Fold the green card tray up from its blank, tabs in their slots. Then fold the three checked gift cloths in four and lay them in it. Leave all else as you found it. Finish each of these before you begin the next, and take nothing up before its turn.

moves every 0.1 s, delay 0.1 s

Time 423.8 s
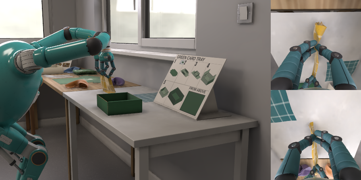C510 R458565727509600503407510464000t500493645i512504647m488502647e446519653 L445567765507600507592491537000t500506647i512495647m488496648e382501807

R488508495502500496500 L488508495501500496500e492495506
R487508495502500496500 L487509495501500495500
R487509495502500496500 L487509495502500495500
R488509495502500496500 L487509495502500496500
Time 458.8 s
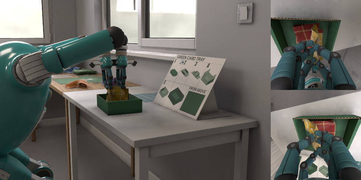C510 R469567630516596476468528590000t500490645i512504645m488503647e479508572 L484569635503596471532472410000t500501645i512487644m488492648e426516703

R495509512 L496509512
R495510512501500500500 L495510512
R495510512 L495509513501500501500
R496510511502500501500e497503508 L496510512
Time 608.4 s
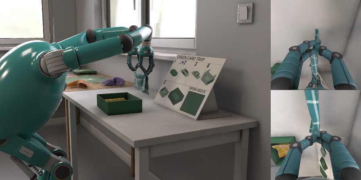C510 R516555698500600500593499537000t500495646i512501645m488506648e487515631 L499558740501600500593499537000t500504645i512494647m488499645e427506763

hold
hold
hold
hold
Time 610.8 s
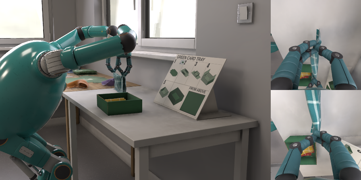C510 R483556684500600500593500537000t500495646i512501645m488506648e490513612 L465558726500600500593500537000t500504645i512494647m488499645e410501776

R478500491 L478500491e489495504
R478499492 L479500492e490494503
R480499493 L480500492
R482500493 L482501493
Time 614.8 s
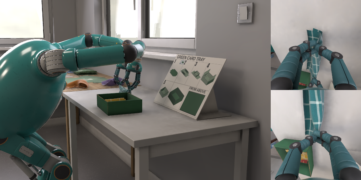C510 R494577689478597492590523536000t500495646i512501645m488506648e492526621 L477579731479597492591523535000t500504644i512494647m488499645e423512771

R513512505499500502500 L513512505499500502500
R512511505499500502500 L512511505499500502500
R512511505499500502500 L512511504499500502500
R512511504499500502500 L511510504499500502500
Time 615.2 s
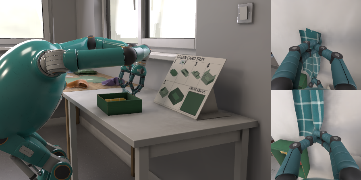C510 R500582691475596490589527536000t500495646i512501645m488506648e491530626 L482584733475596490590527535000t500504644i512494647m488499645e428516768

R511510504499500502500 L511510505500500502500
R510509504 L511509505500500502500
R509509504500500501500 L509509504499500502500
R509508504500500502500 L508508503
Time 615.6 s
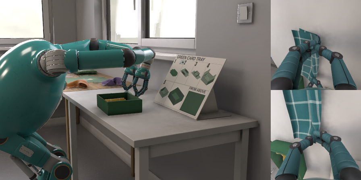C510 R504586693472595489589530535000t500495646i512501645m488506648e489532631 L487588735472595489589530534000t500504644i512494647m488499645e432520764

R508507503 L508507503500500501500
R506506503499500501500 L507506503500500502500
hold
R501501501 L501501500
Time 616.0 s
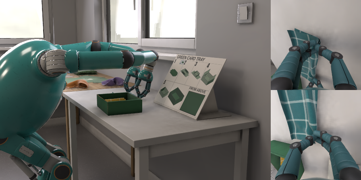C510 R507589694469594488588533535000t500496645i512501645m488504647e488534636 L490591736469594488588533534000t500504644i512494647m488499645e435524760

Ri500495498
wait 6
Rt500499500i500501501m500501500
Ri500502501
Rt500499500m500501500
Rt500505498i500497499m500496499
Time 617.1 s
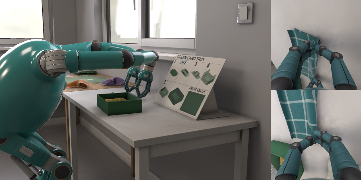C510 R507589694470595488588533535000t500496645i512502646m488503646e487535637 L490591736470595488588533534000t500504644i512494647m488499645e436524760

Rt500509496i500494498m500493497
hold
hold
Rt500508496i500494497
Rm500494497
hold
hold
hold
hold
hold
hold
Rt500501500i500501500m500500499
Rt500499500i500502501m500501500
Rm500501500
Rt500504498i500497499m500497499
Rt500507497i500494498m500494498
Rt500509496i500493497m500493497
Rm500493497
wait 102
R501498500 L501498501
R502496501 L502496501500499499500
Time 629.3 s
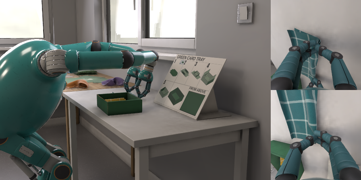C510 R508589694470595488588533535000t500497645i512502646m488503646e487535637 L490591736470595488588533534000t500504644i512494647m488499645e436524760

R502494501500500499500 L502495500
R502494501 L502494501500500499500
R503494501501500499500 L503494501501500499500
R504494501501500498500t500500499i500501500m500501500 L504494502501500499500
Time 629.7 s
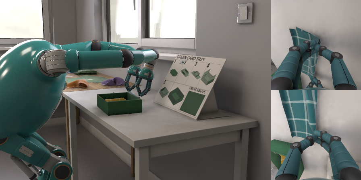C510 R509587694470595488588532535000t500497645i512502646m488503646e487533638 L491589736471595488588531535000t500504644i512494647m488499645e435523760

R504494501t500499500 L504494502501500499500
R504494502500500499500t500499500i500502500 L505494502500500498500
R505494503501500498500t500501500i500500499m500499500 L505494502500500498500
R506494503 L505494502501500498500
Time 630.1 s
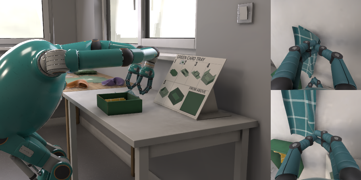C510 R510584695473596489589530535000t500495645i512503646m488504646e487532638 L493586737473596489589529535000t500504644i512494647m488499645e436522759

R506495502501500498500t500502499i500499500 L505495501501500498500
R505496502500500498500t500501499 L506496502501500498500
R506496502500500498500 L506497503
R505497502501500498500 L505497502501500499500
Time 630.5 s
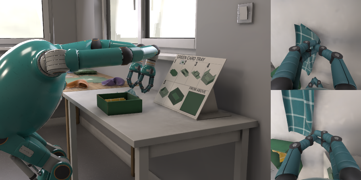C510 R513582696475596490590527535000t500496645i512503646m488504647e486530640 L496584738476597490590526535000t500504644i512494647m488499645e436521758

R505497502m500499499 L504497502501500498500
R504498501 L504498502
R502499501500500499500
L501500500
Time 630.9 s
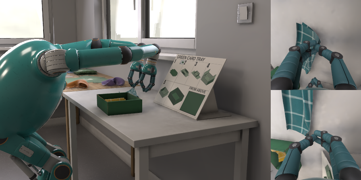C510 R515581697477597491590525536000t500495645i512503646m488503646e485529641 L497583739478597491590524536000t500504644i512494647m488499645e437520757

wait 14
Ri500500499
Ri500500499
Ri500501500m500498500
Rt500501499i500500501
R498499500500499499500t500498500i500503501m500502500 L502502500
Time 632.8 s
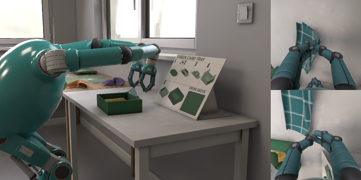C510 R515581697478597491590524536000t500495645i512504646m488503646e485529641 L498583739478597491590524536000t500504644i512494647m488499645e437520757

R495497500501497498500t500488501i500512502m500511501 L504505500
R492496500502495498500t500479501i500521501m500518500 L505508500
R490495499503494497500t500480500i500520500m500520500 L506509501
R488495499503493496500t500487500 L506509501
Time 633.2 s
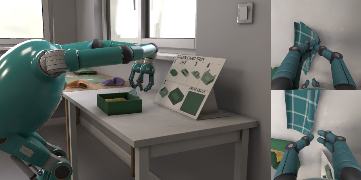C510 R512580697481598492589521541016t500482646i512516647m488514647e487529638 L499586739478597491590524536000t500504644i512494647m488499645e438522755

R487494499503492496500 L505508500500501500500
R486494500503492496500i500502500 L504508500500503500500
R486493499503492495500 L503508500500504500500
R487494499503492495500t500501500i500499500 L503508500500505500500
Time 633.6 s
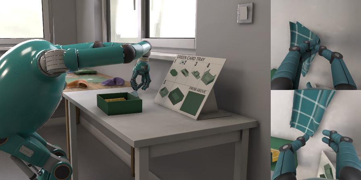C510 R507577697489599494585513552035t500473645i512526647m488525646e489527631 L501589739477597492591524533000t500504644i512494647m488499645e440525752

R487494499503492496500 L502507500500505499500
R487494499503493496500 L502505500500505500500
R488494500503493496500 L501504500500504500500
R490495499502494497500 L501504500500503500500
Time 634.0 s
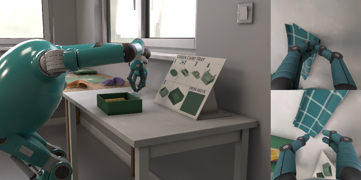C510 R501575696497600498579504561034t500474645i512525647m488525646e491526625 L502592739477597493593524526000t500504644i512494647m488499645e441527750

R491496499501495498500 L500503501500503500500
R495498500501497499500
R498499500
R500500500500500500500
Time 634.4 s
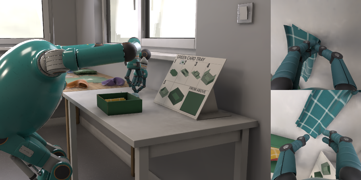C510 R498573696500600500575500566034t500474645i512525647m488525646e491525623 L502593739476597494594524523000t500504644i512494647m488499645e442528750

hold
Lm500504499
R499500500500499500500 L501500500t500497498i500505497m500500499
R497499500500498500500 L501499500t500508500i500494499m500489501
R496499500500497500500 Lt500519501i500484500m500481502
R496498500500496500500 L500498500t500521501i500481500m500480502
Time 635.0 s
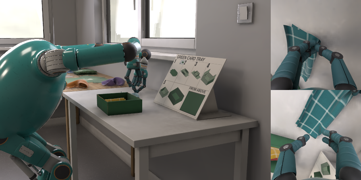C510 R498573696500600500574500567034t500474645i512525647m488525646e491525623 L502593739476597494594524523000t500505644i512494646m488497645e442528749

R495498500500495500500 L500498500m500484501
R494498501500495500500 L501498500i500492500
R494498501500495500500 L502492500
R494498501500495500500 L504484501
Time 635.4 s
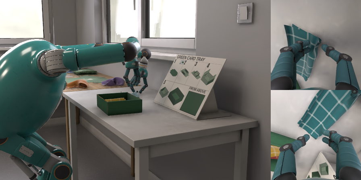C510 R496572696500600500569500572034t500474645i512525647m488525646e491524623 L503592739476597494594524523032t500525645i512476646m488477647e442527749

R493498500500495500500 L504480501500501499500
R493498500500495500500 L503481500500503499500
R493498500500494500500 L502483500500506498500
R493498500500494500500 L500485499500509496500
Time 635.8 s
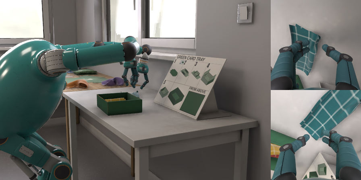C510 R493571697500600500564500577034t500474645i512525647m488525646e491524623 L504585740477597494595523521034t500526645i512475646m488475647e443524747

R493498500500494500500 L498485499500510495500
R493497501500494500500 L498485499500511495500
R493497501500494500500 L497486498500512495500
R493498500500494500500 L496488497500512495500
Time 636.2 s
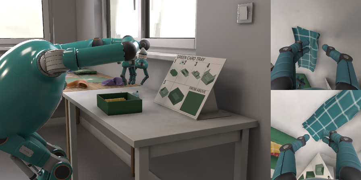C510 R490570697500600500556500583034t500474645i512525647m488525646e491524623 L504578739483599497598517507034t500526645i512475646m488475647e440519751

R493498500500494501500 L494489497500512495500
R493498500500495501500 L493490497500511495500
R493498501500495500500 L491492496500511495500
R494498501500495500500 L490494495500511495500
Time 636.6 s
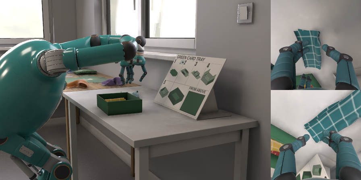C510 R487569697500600500549500587034t500474645i512525647m488525646e491523623 L502573738491600500599509490034t500526645i512475646m488475647e435514758

R495498500500495500500 L489495495499510496500
R495499500500496500500 L488497495499509496500
R496499500500496500500 L488498495500508496500
R496499500500497500500 L489499496500506497500
